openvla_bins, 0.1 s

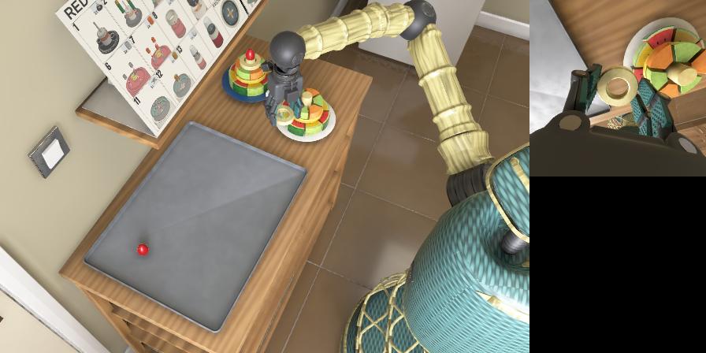R 51 -178 1369, -1 55 84, 92 -33 23, 61. Camera 2036, 1 -54 -84

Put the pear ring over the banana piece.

140 115 131 129 128 129 134
